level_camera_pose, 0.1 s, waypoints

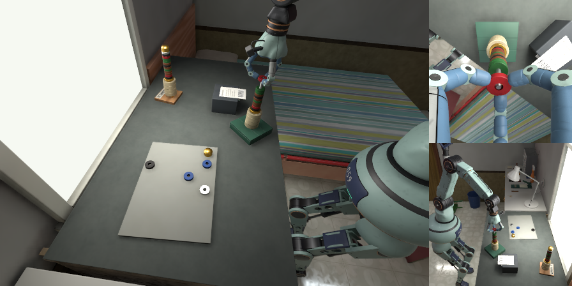R 176 344 603, -3 100 2, -11 -2 99, 25, tips 0 -22 131, 17 9 131, -18 10 131. Base. Camera 573, 4 74 67, 100 -5 0
R544586401497600502489498599025t500500500i500500500m500500500 B500500500

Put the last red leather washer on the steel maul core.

R544592401497600502489498599011t500505497i492494495m509495495 B499499500
